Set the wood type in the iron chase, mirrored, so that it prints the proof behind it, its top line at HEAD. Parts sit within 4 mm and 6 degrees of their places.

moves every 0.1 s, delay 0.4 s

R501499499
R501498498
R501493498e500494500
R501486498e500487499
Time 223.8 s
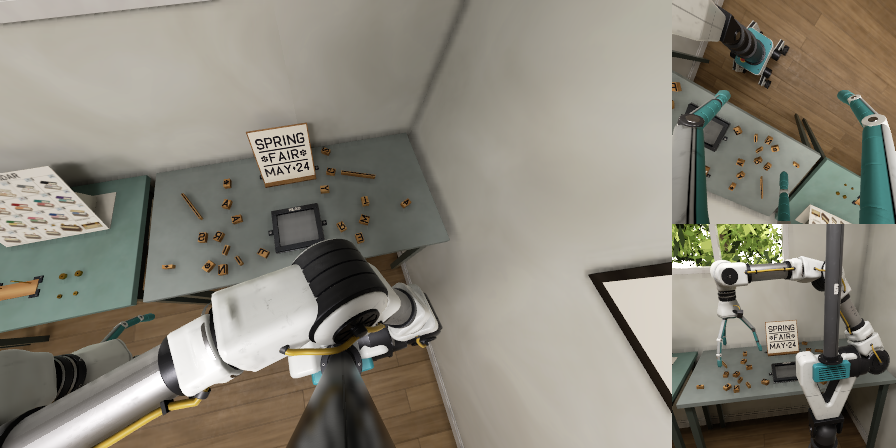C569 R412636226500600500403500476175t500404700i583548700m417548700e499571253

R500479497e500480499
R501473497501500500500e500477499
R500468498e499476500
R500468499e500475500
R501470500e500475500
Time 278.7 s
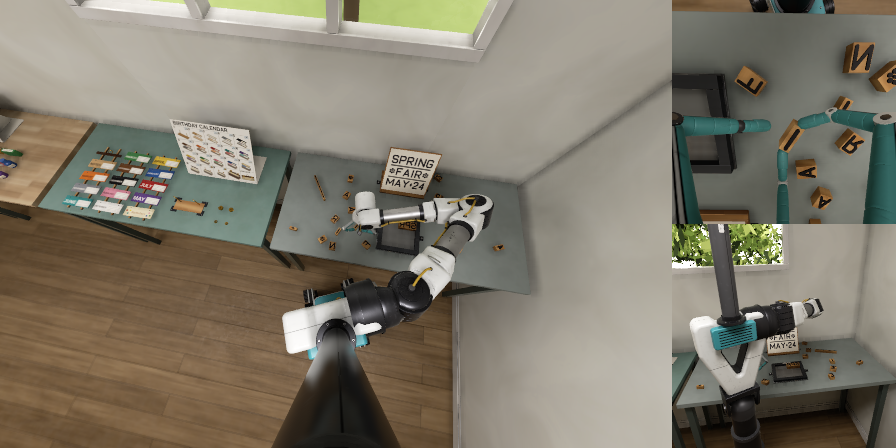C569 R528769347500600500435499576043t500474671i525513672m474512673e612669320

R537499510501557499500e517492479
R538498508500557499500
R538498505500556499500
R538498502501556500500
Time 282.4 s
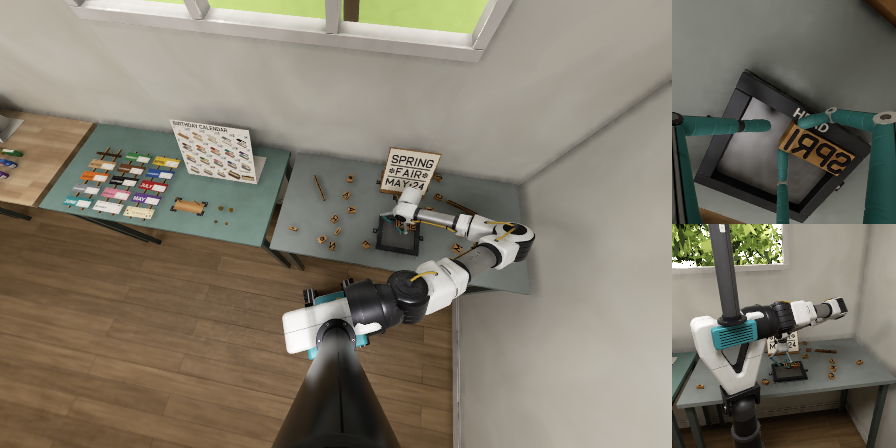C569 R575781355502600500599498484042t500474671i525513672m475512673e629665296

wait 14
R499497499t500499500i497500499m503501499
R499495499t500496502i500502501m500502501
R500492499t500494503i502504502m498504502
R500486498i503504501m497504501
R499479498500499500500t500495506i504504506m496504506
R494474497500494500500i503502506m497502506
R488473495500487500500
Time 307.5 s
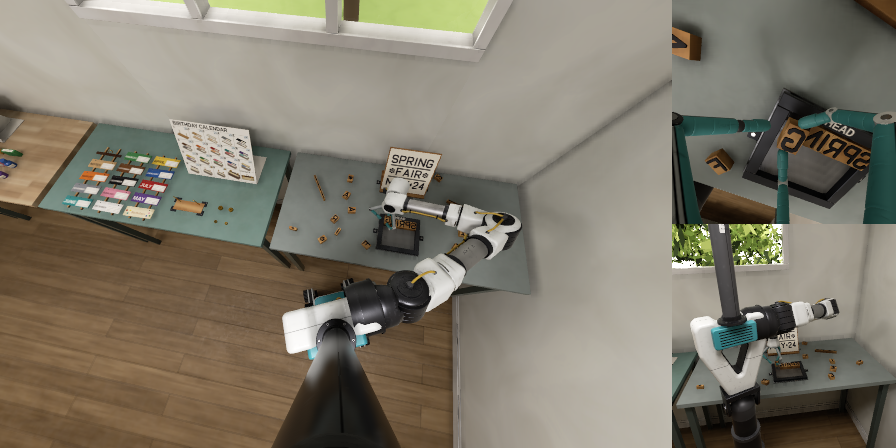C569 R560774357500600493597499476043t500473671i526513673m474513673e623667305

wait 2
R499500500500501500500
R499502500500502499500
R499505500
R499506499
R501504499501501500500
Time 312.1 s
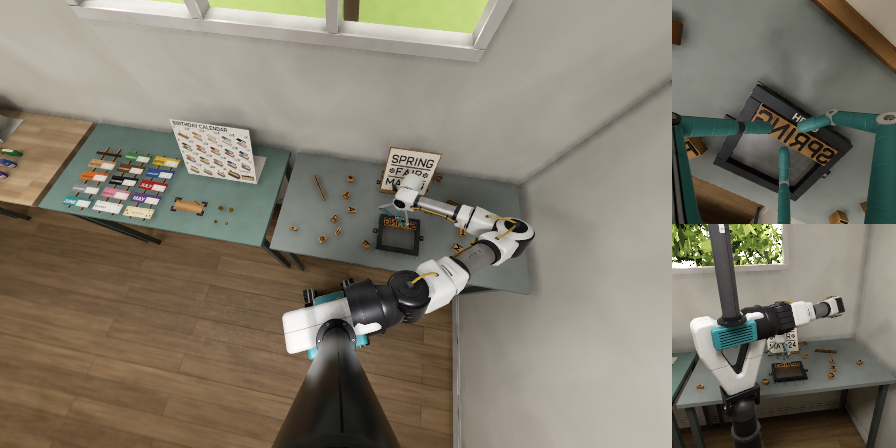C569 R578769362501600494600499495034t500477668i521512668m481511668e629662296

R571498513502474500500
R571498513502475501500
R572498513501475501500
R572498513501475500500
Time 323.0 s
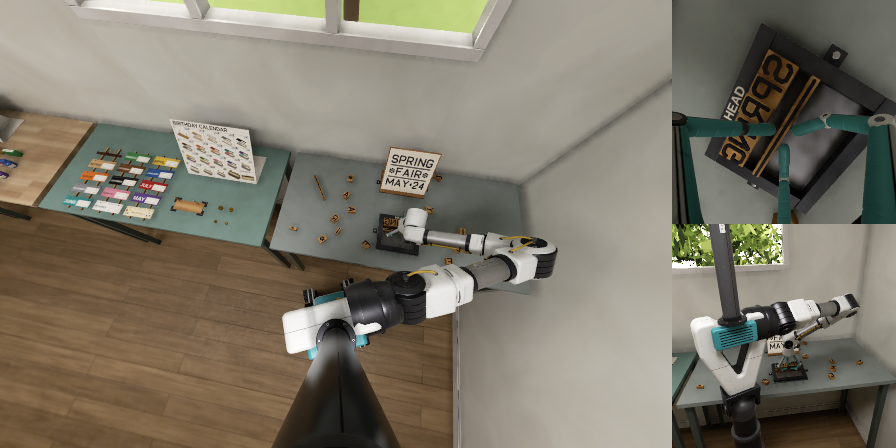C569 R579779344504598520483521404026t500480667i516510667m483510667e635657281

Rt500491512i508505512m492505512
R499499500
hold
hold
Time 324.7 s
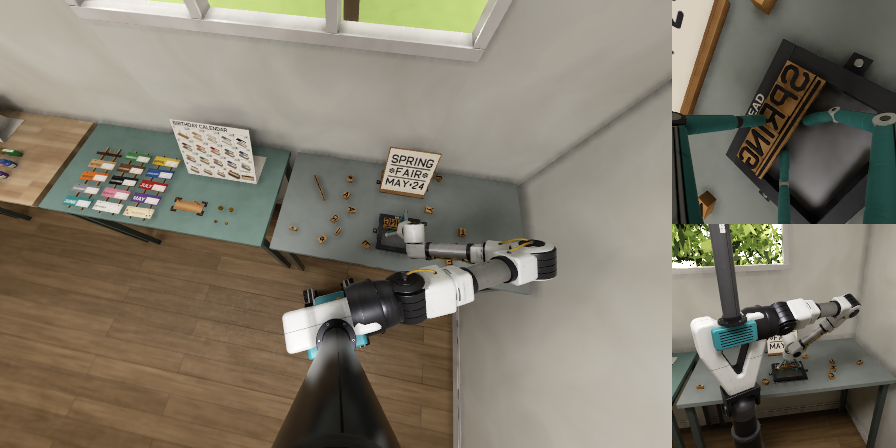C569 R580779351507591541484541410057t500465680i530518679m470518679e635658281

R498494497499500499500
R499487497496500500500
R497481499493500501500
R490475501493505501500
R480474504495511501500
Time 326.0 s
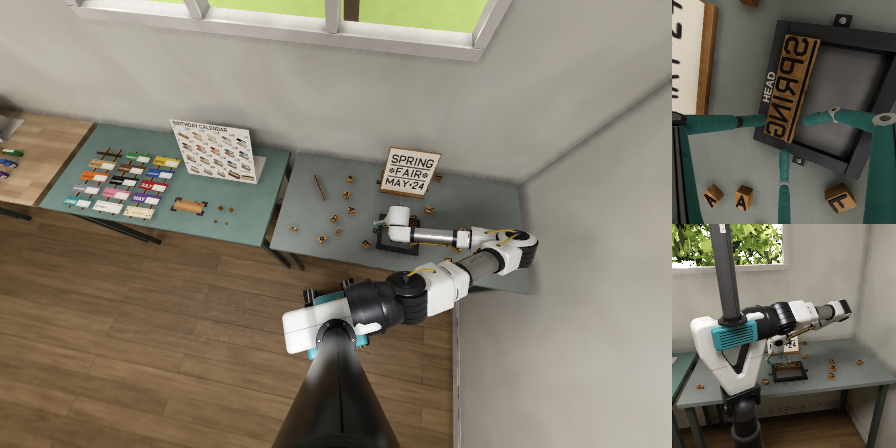C569 R561770354515596524445528421057t500465680i530518679m470518679e624673302

R422498484499552507500
R425499478500552507500e453531520
R427499471501553508500
R430499467502552508500
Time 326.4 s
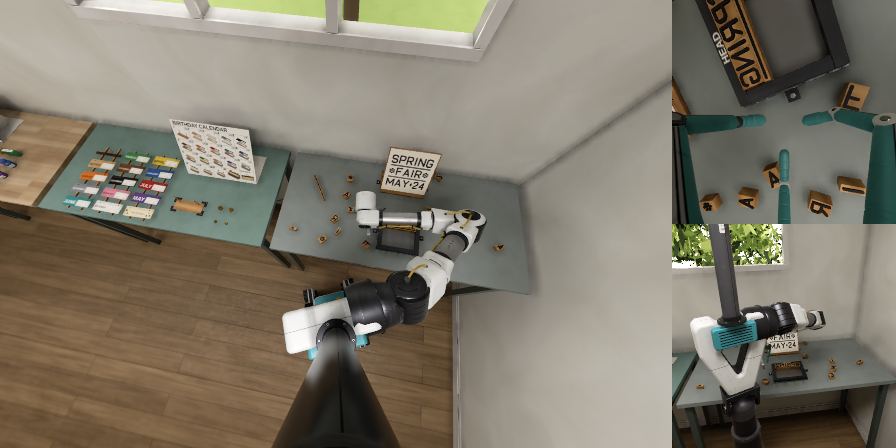C569 R533769353518598506407519469057t500465680i530518679m470518679e603689321

R436500465503548507500
R444501465504543506500
R456504470503535504500e474521497
R467506475503527503500e482510501
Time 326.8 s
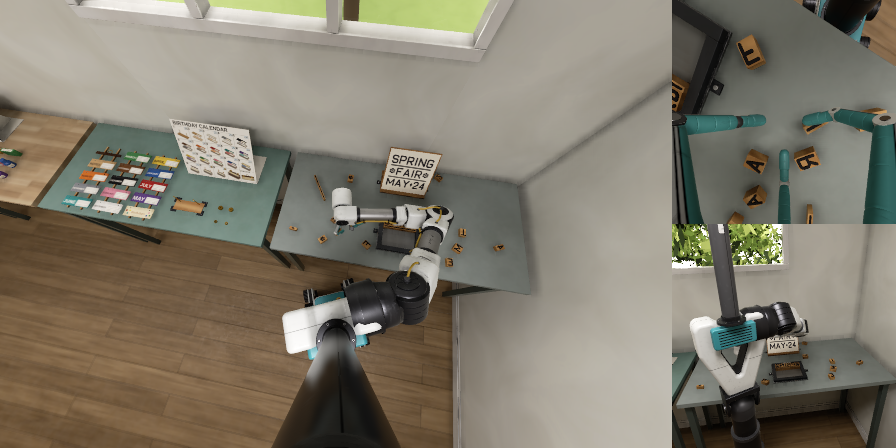C569 R506769345510599497406510532057t500465680i530518679m470518679e586701327

R479506484502517502500e490503502
R488504490501510502500
R495502495501505501500
R498500497
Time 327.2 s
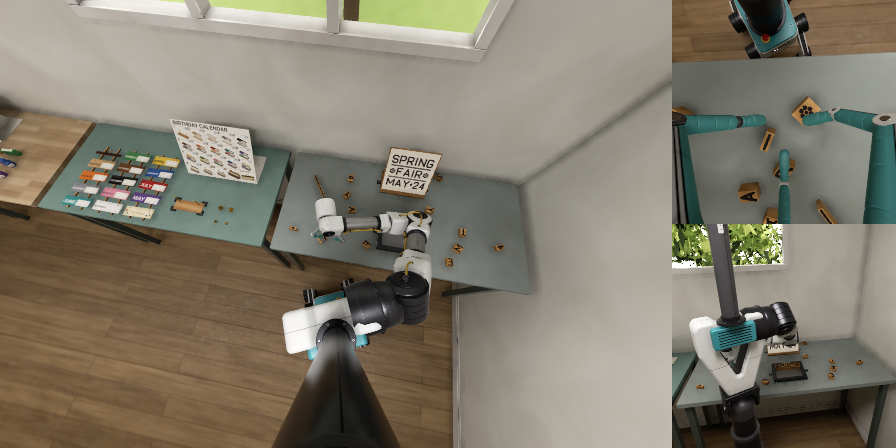C569 R487770334502600498432503574057t500465680i530518679m470518679e574710326

hold
hold
hold
hold
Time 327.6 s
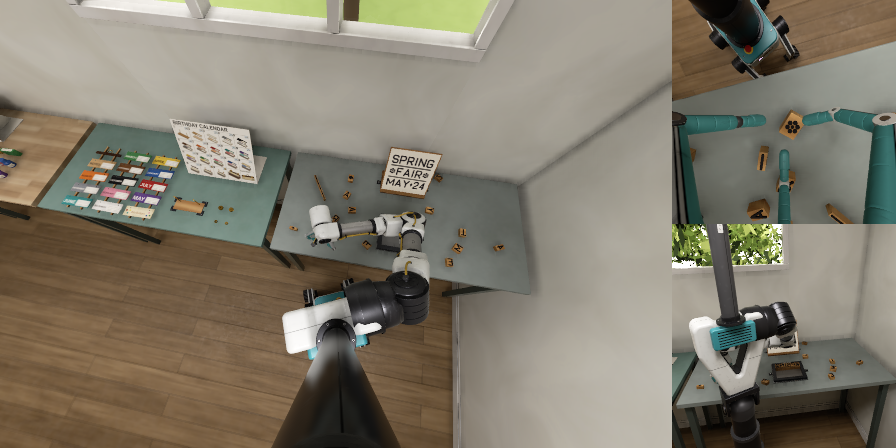C569 R483772330500600499442501582057t500465680i530518679m470518679e573712326

hold
R499509499
R499518498
R499523498
R499521498
R500516499
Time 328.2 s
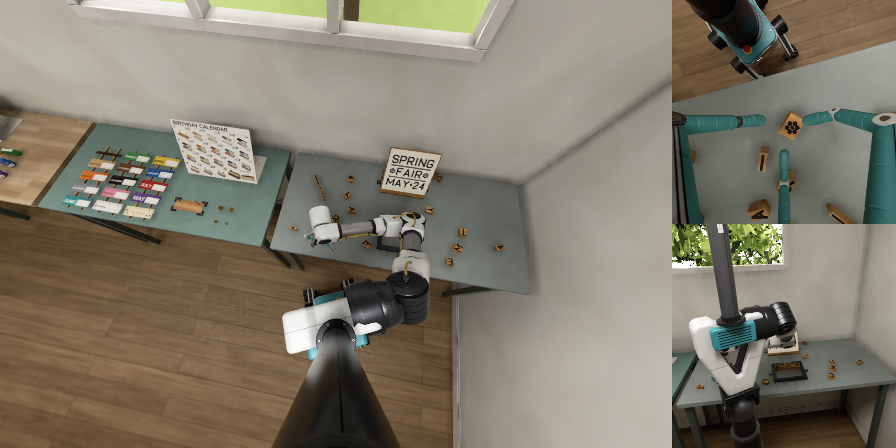C569 R483773331500600500442500582057t500465680i530518679m470518679e573712326

R500510499t500503493i498498493m502498493
R500505499t500508488i493495488m507495488
R499503499t500501499i498499499m502499499
Rt500502500i496498499m504498499
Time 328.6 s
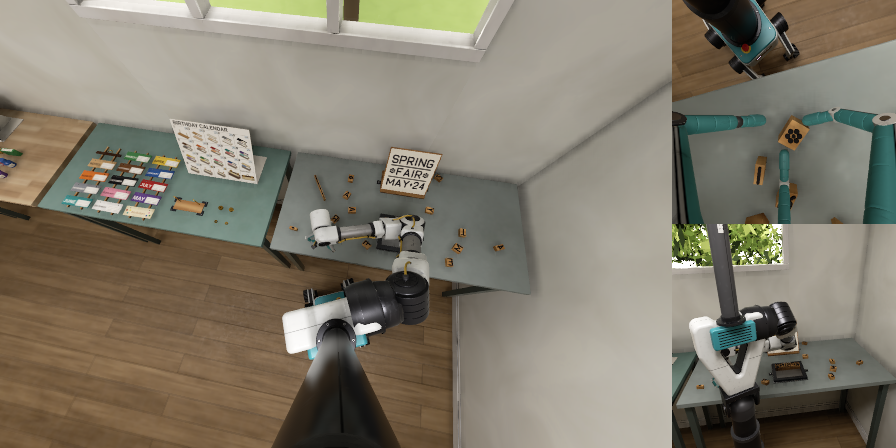C569 R483780330500600499442501582057t500465680i530518679m470518679e573714324

Rt500503500i495498499m505498499
Ri495497497m506497497
Rm505498498
hold
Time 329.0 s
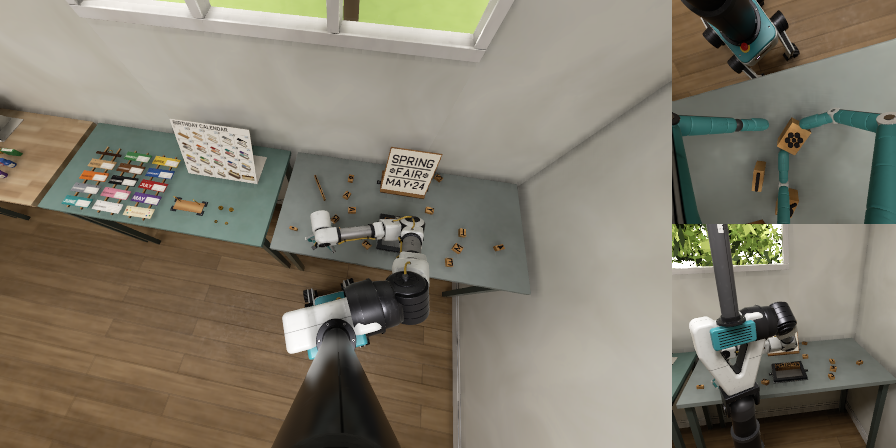C569 R483782330500600500442500582048t500469674i526515674m474515674e573715323

hold
hold
hold
R499496499
R499492499
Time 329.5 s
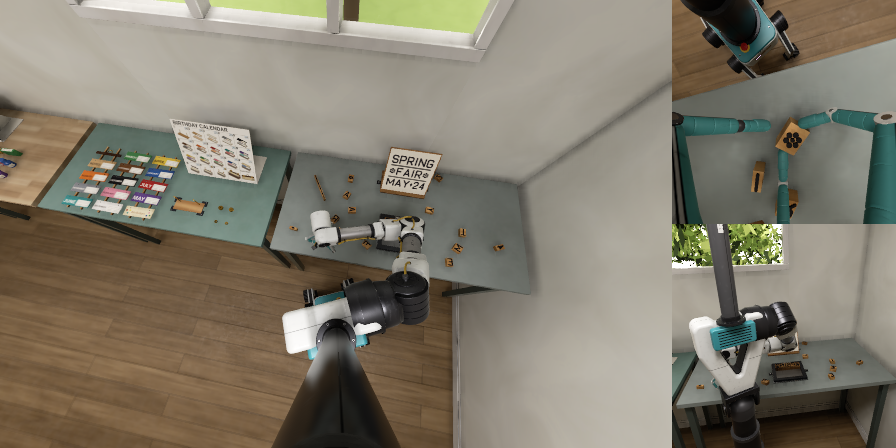C569 R483782330500600500442500582043t500474671i526513672m475513672e573715323

R499484499
R501477499500501500500
R507473502500505500500
R515472506500511500500
R529478512500519500500
R541484517500527500500e540486490
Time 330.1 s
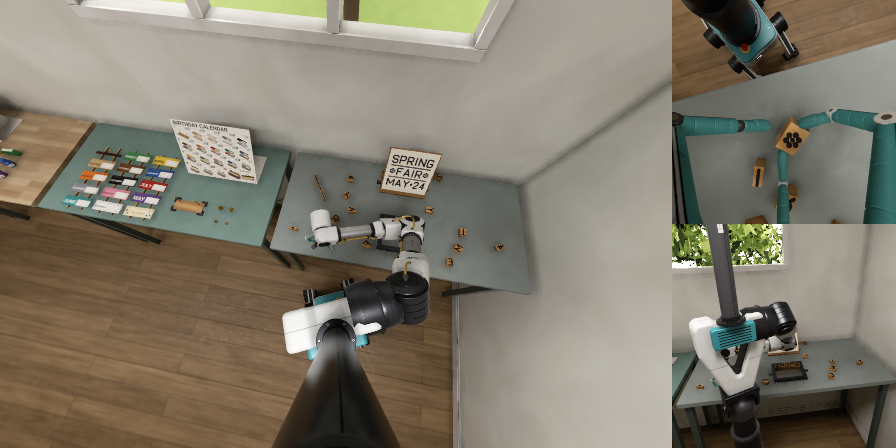C569 R483778330500600500443500582043t500474671i526513672m475513672e573714324

R555492520500535500500e552484481
R564496522501541500500e559481474
R571499519501544499500e562478468
R574499517501545499500
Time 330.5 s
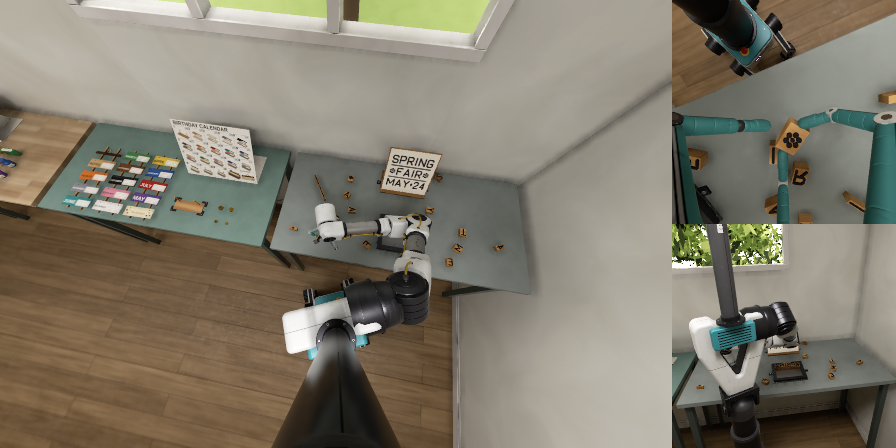C569 R492770334500600500461500592043t500474671i526513672m475513672e582710323

R574499512500546499500
R575498509500546500500
R575498503500546500500
R575498499501545499500
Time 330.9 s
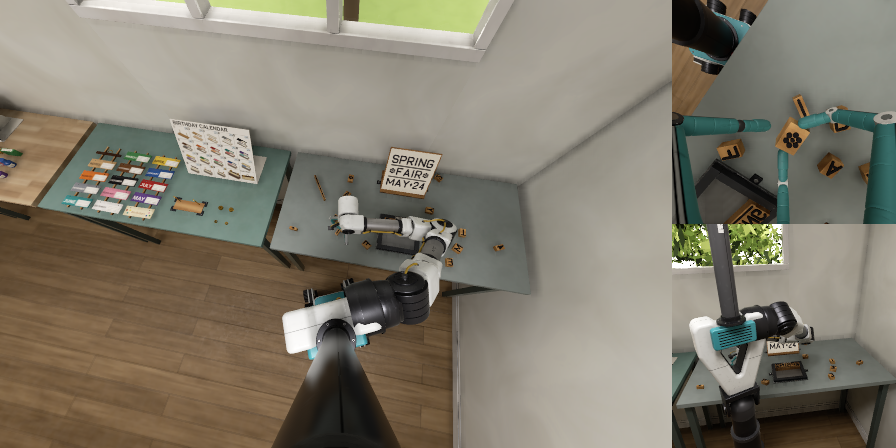C569 R516769342500600501512499599043t500474671i526513672m475513672e602703313

R575499494501545499500
R574499491501546499500
R574498487500546499500
R572498483500545499500
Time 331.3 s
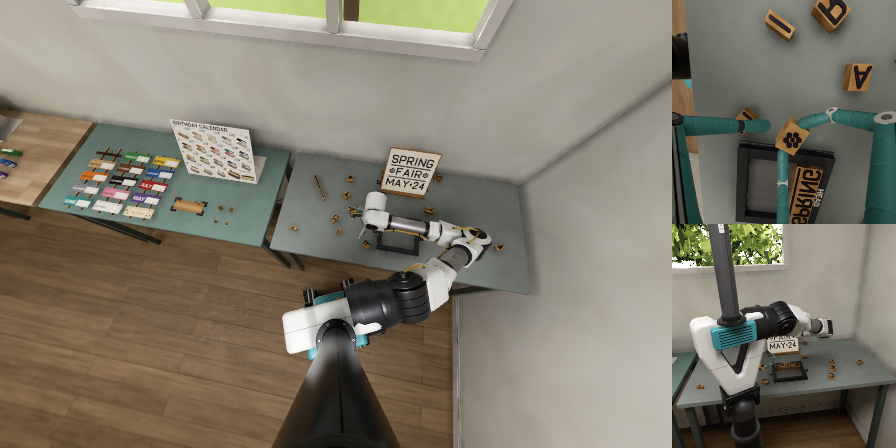C569 R542769344500600500564500577043t500474671i526513672m475513672e621688299

R566502481500541499500
R558507480500537499500
R546509482500530500500
R535509485500523500500e501471489
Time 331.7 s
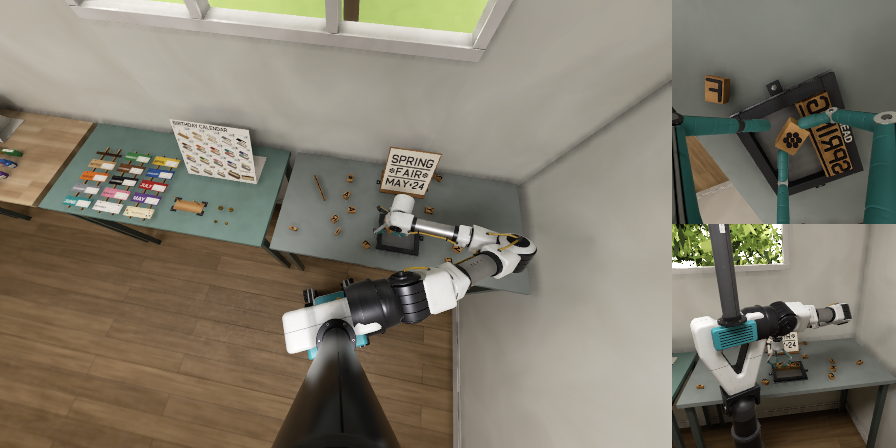C569 R569769341501600500595499530043t500474671i526513672m475513672e633662286

R522506489500515500500e501486491
R513503493500509499500e500493496
R506501496e500495499
Re500498500
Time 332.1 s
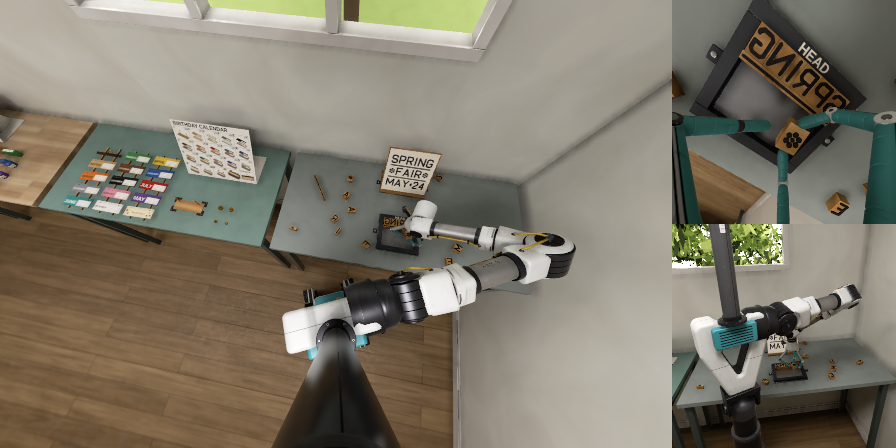C569 R587772335502600500600498491043t500474671i526513672m475513672e634644281

hold
hold
hold
hold
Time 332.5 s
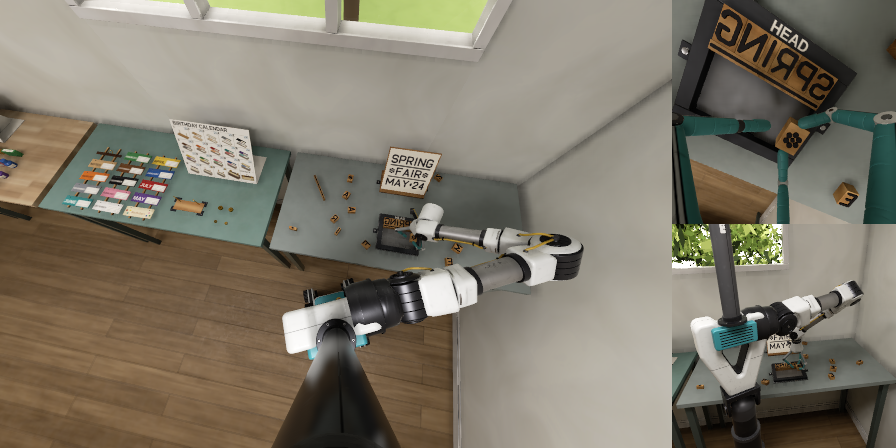C569 R591774333502600500598498483043t500474671i526513672m475513672e635642280

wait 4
R499501499
R498505499500500501500
R498510499
R499514499
R500514498
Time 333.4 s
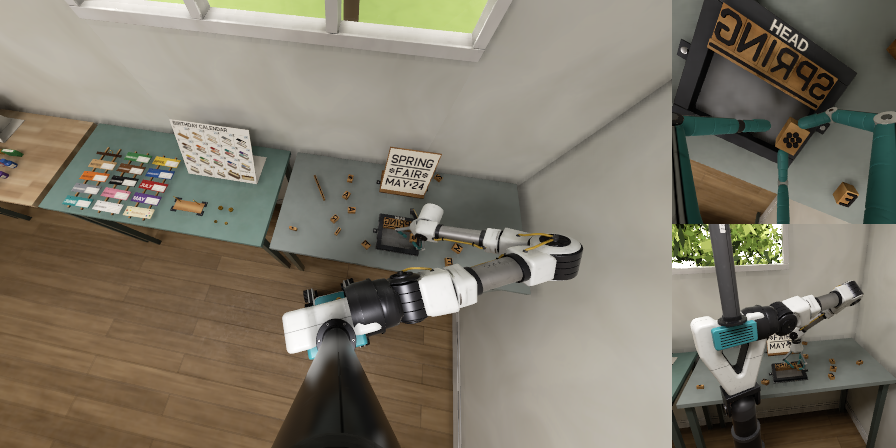C569 R591774334502600500599498483043t500474671i526513672m475513672e635643280

R501512498
R502507498
R501504498
hold
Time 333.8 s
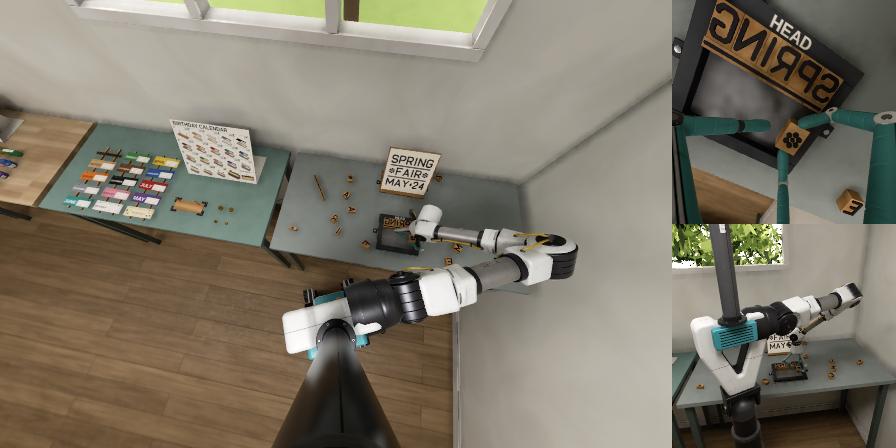C569 R590779334501600499599499483043t500474671i526513672m475513672e635646281

hold
hold
hold
hold
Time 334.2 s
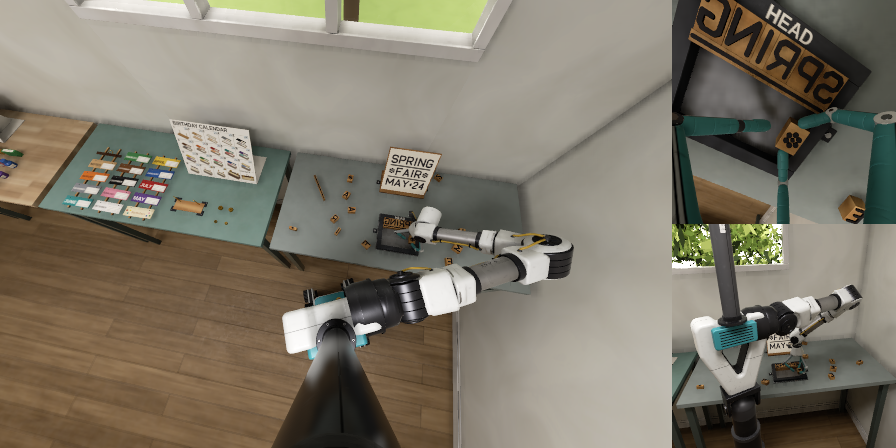C569 R591781333501600499599499483043t500474671i526513672m475513672e635648281

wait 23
Rt500499500m504500499
R500497499t500497501i499501500m501501500
R500495499t500495503i502503502m498503502
R499492499t500495502i503503502m497503502
R499486499t500497501i502503501m497503501
R499480499t500496506i503502506m497502506
R499475499
R499473498
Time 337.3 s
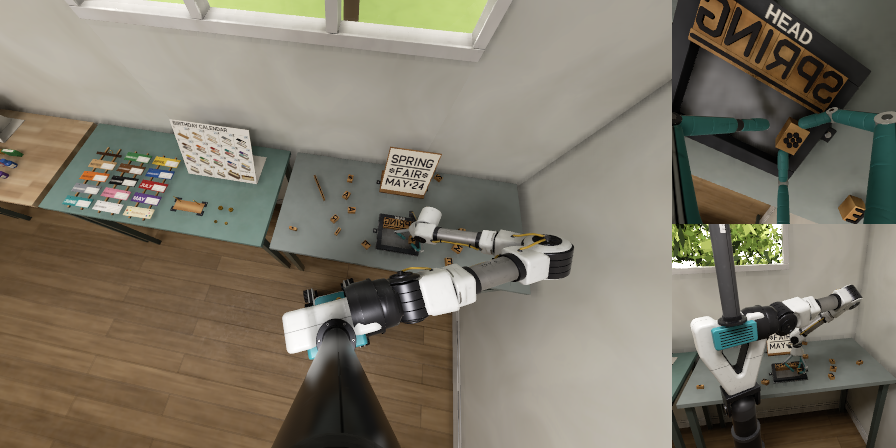C569 R591780333501600499599499483048t500469674i527515673m473515673e635647281

R499467498
R499463498
R499467499
R499475499
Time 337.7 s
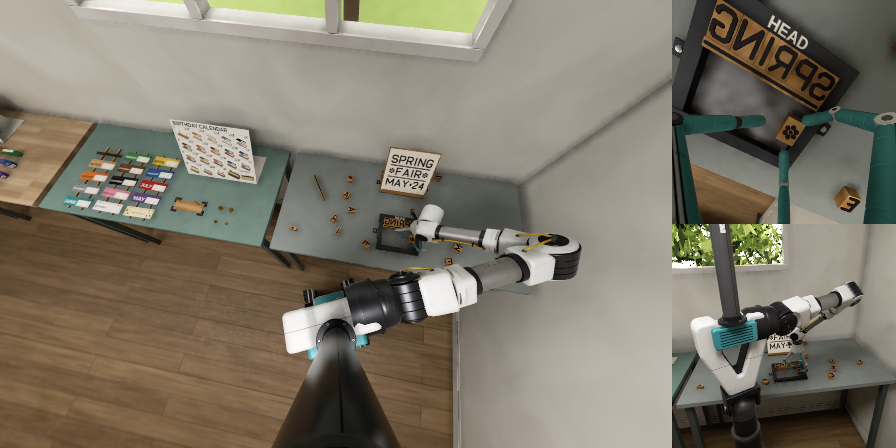C569 R591773333501600500599498483058t500465679i531518679m470517679e634640279

R499486499500500500500
hold
hold
hold
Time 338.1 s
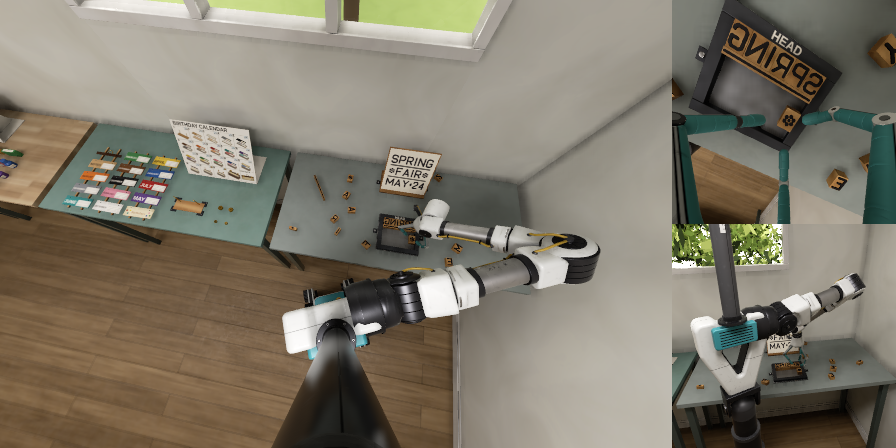C569 R591762333501600500599498483058t500465680i530517680m470517680e634631276

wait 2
R500498498
R501498498500501500500e501503496
R502498498e502505494
R503498498501501499500e504506490
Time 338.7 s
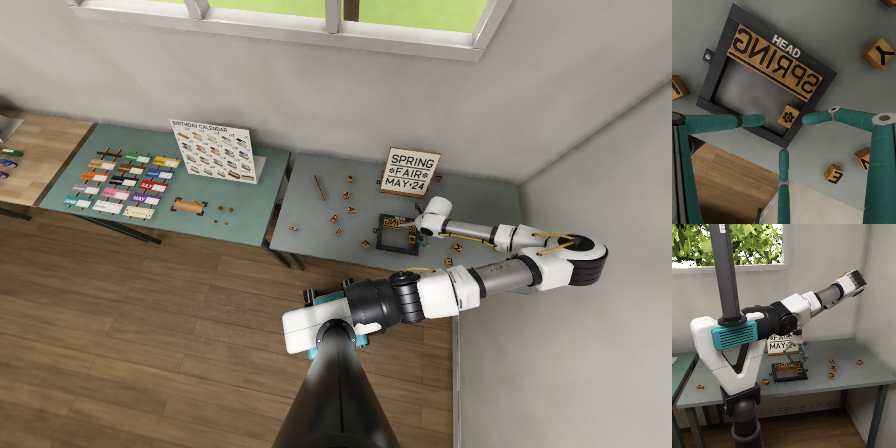C569 R591760333501600500599499483058t500465680i530517680m470517680e633630275

R504497498501501499500e504506489
R504497498e503507490
R504497498500501499500e504509489
R504498497500501499500e504510489
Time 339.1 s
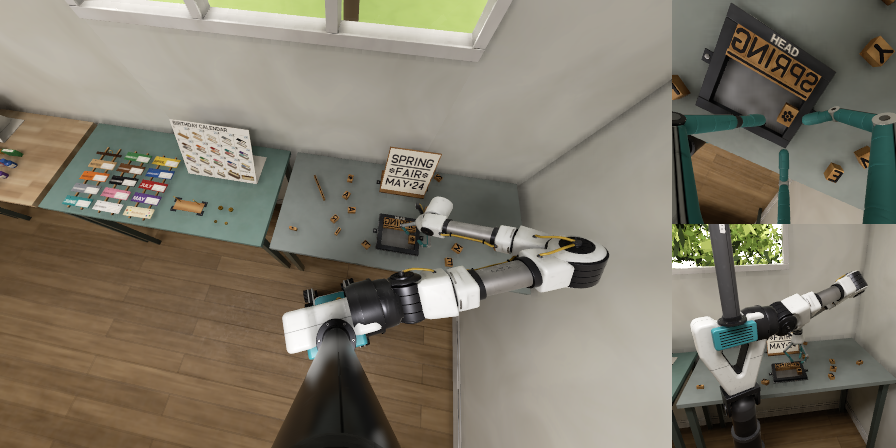C569 R592759333502600500598498482058t500465680i530517680m470517680e634631273

R504498497e504512488
R503498497500501500500e504512488
R501499498500501500500e504516488
R500499498e504517488
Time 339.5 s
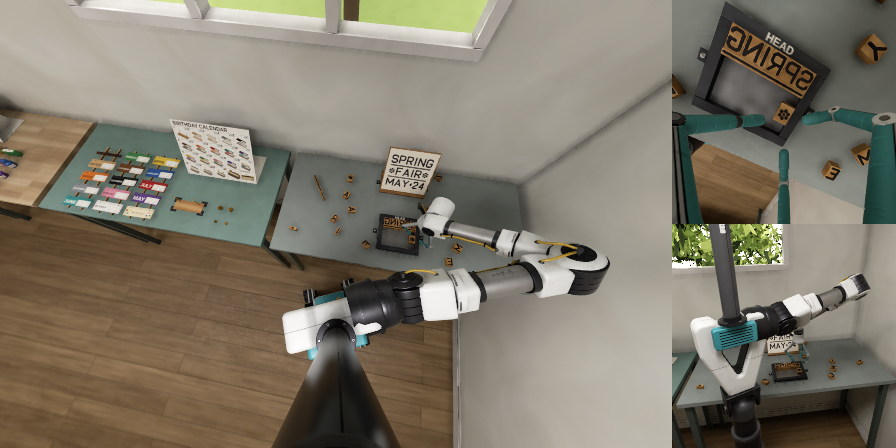C569 R594759333503600500598498481058t500465680i530517680m470517680e635634269

Re503516491
R497500499e503516492
R496500499e502518494
R495501500e502518495
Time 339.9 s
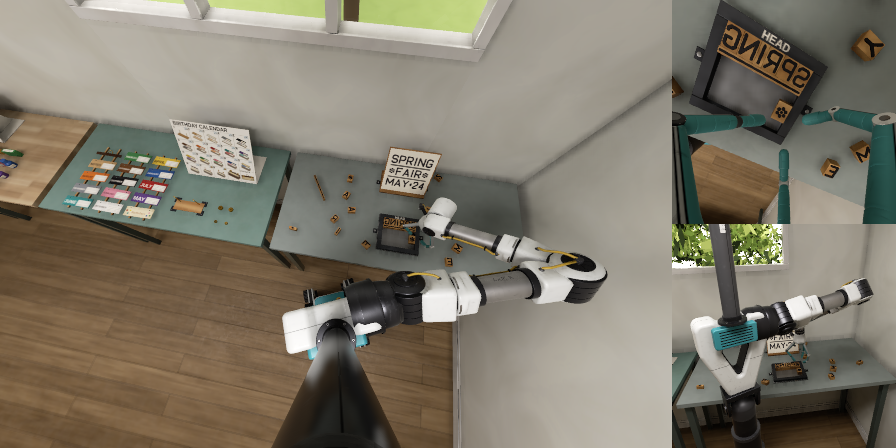C569 R595759332502600500598498480058t500465680i530517680m470517680e637640265

R495500500500499501500e501517495
R494500500e501514496
R494500501500498501500e501513497
R494499501e500512499
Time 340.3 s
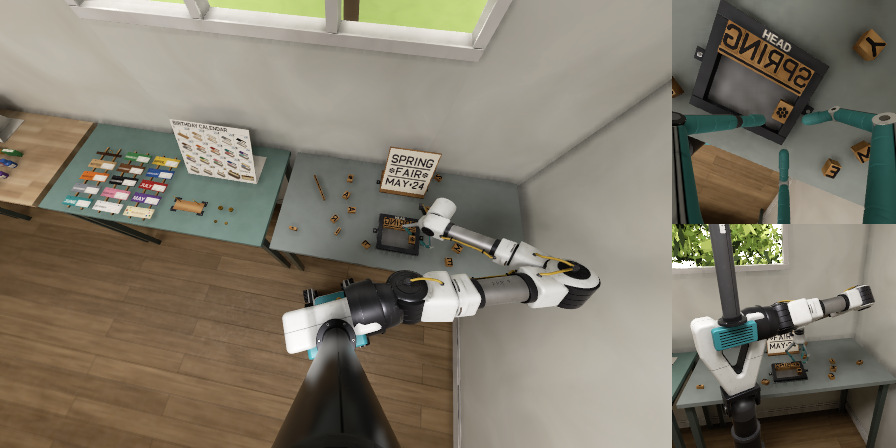C569 R594759332502600500598498480058t500465680i530517680m470517680e638646263

R495499501e500512499
R495499501500499500500e500510500
R496499500e500507499
R497499500500499500500e500505500
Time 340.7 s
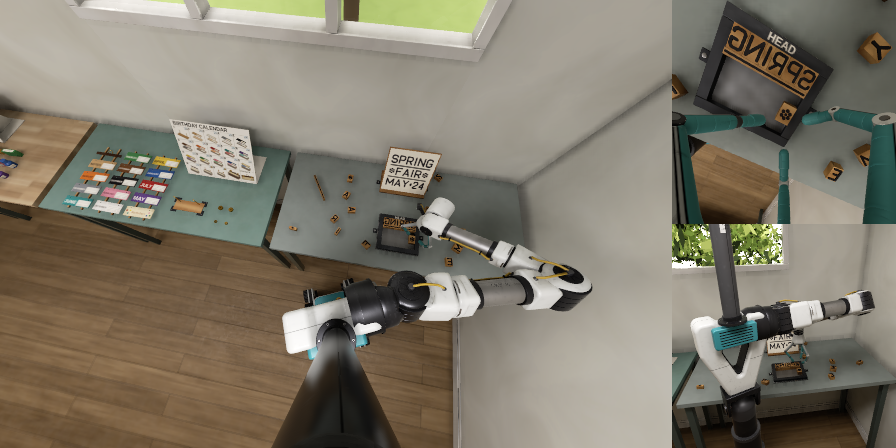C569 R593760333501600500598499482058t500465680i530517680m470517680e638651262

hold
R498499500
hold
hold
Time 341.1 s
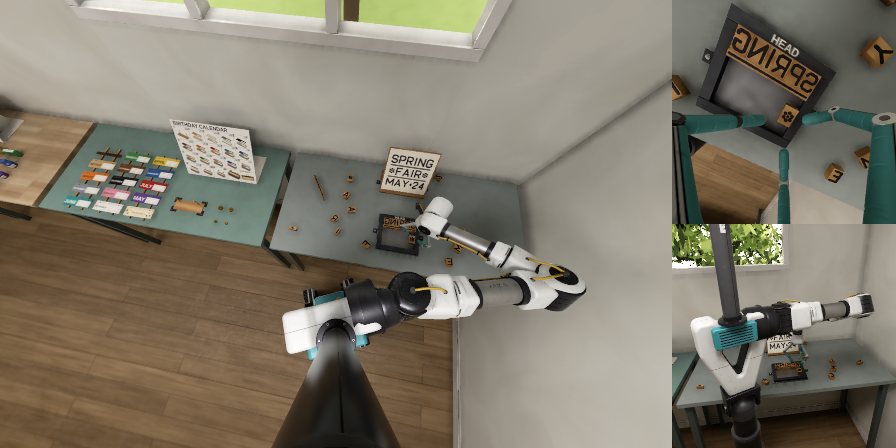C569 R591760333501600500598499483058t500465680i530517680m470517680e638654262

hold
R493500502500497501500
R485501507500494502500
R473503513500489504500
R462505518500486506500
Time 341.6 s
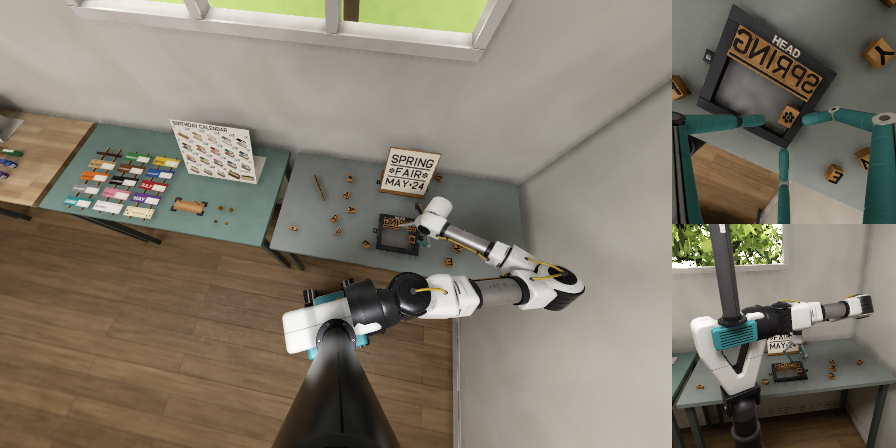C569 R591760334501600500599499483058t500465680i530517680m470517680e638654262

R449508518500481508500
R439510516500478509500
R433511508500476510500
R431512498499475510500
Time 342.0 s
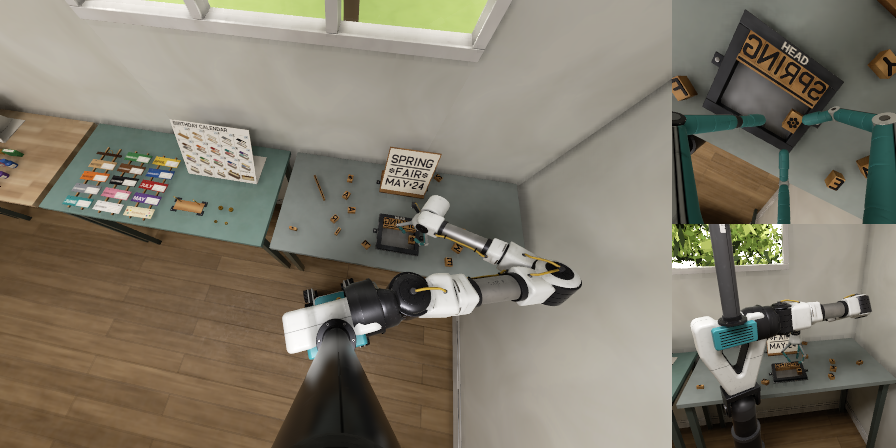C569 R585761337498600500600502492058t500465680i530517680m470517680e637655270

R432512486498475510500
R435512476497475510500
R443510470497477509500
R453509467496480508500e488507524
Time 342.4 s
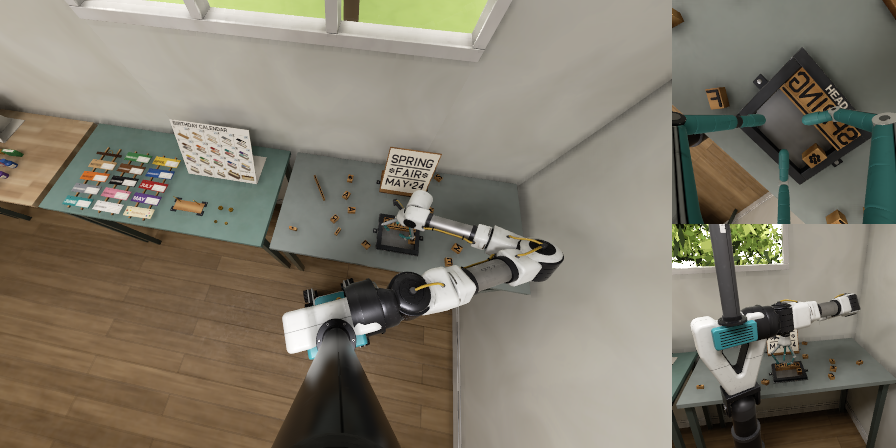C569 R563765341488599497597513519058t500465680i530517680m470517680e633658287

R465506470497484506500e490504518
R474504475497488505500
R483502483498492503500
R490501489499495502500
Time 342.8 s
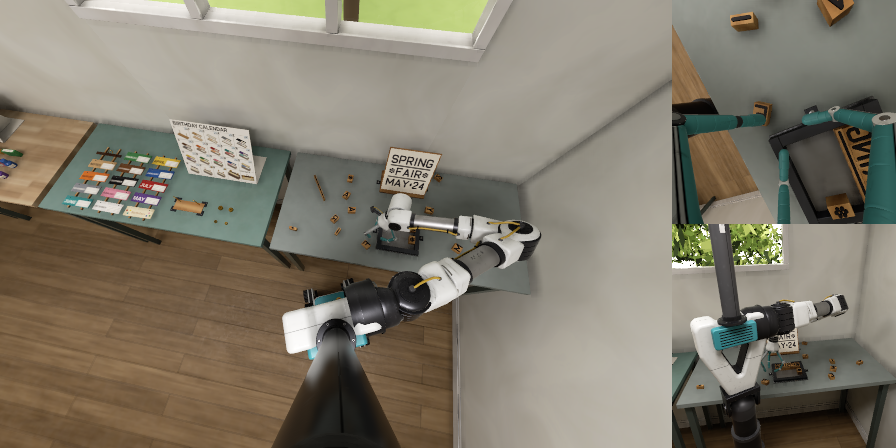C569 R541769333479597488586524546058t500465680i530517680m470517680e627662299

R495500494
hold
hold
hold
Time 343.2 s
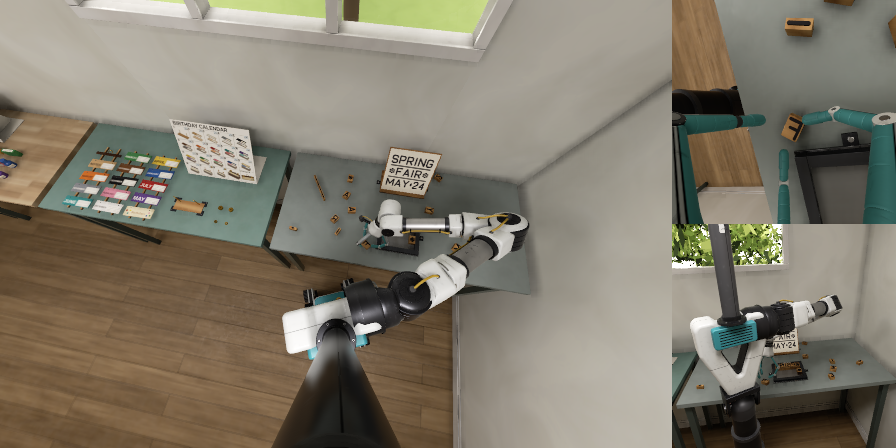C569 R532771324476595482577530556058t500465680i530517680m470517680e625663304

hold
hold
hold
R499509499
R500518499
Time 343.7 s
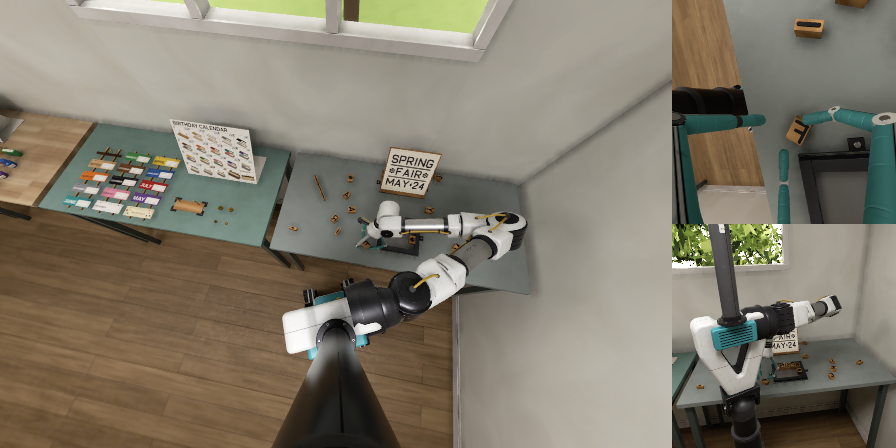C569 R531771324476595481576531557058t500465680i530517680m470517680e625663304

R500523499
R499520499
R499515499
R499509498t500503492i497499492m502499492
R500505498t500509488i493496488m507496488
R499503499t500502499i498499499m502499499
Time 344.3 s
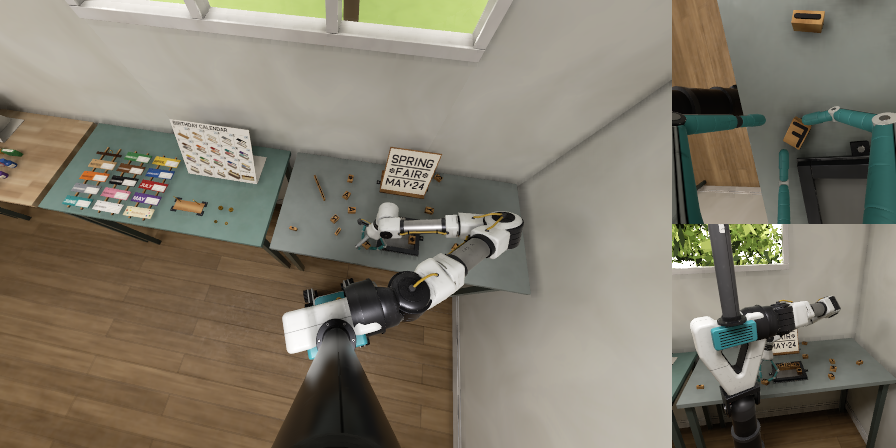C569 R532777324476595481576531557058t500465680i530517680m470517680e623665306

R499501499t500503500i497498500m504498500
Rt500503500i495497499m505497499
Ri494497497m506497497
hold
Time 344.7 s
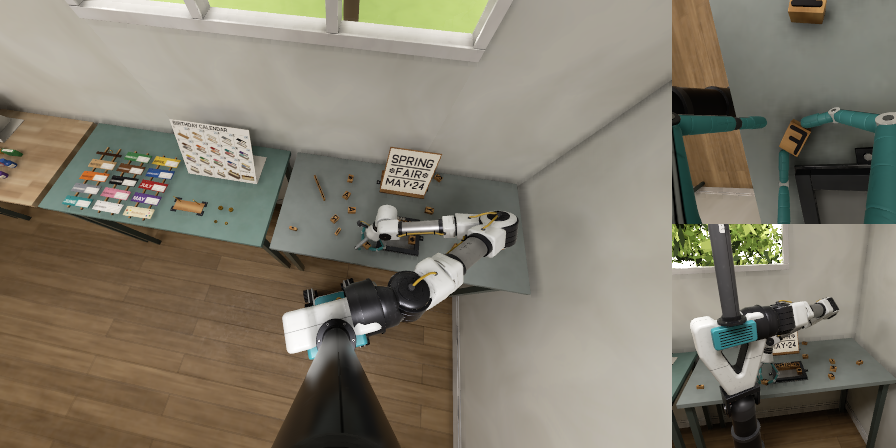C569 R531781323476595481576531557046t500471670i526515671m474515670e623667307

hold
hold
hold
hold
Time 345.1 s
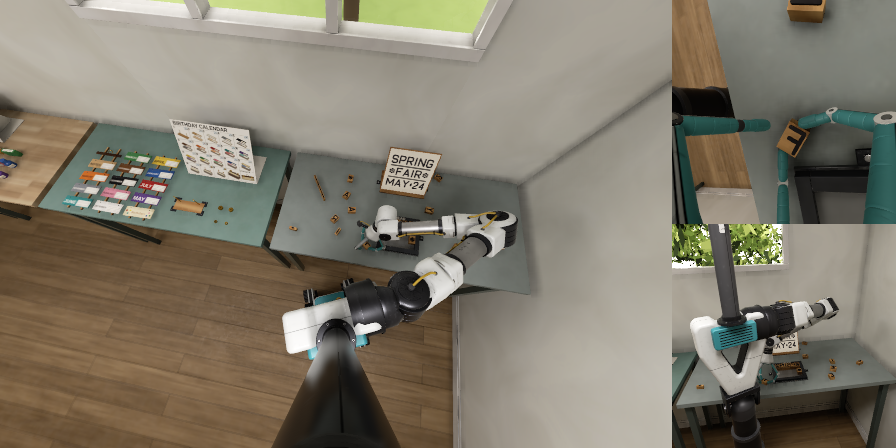C569 R531781324476595481576531557043t500474671i525513672m475513672e623667307

R499496499
R499492499
R499484499
R501477499500501500500
R506473500500504500500
R515473501500507500500
R527480504500513500500
R539489506500519500500
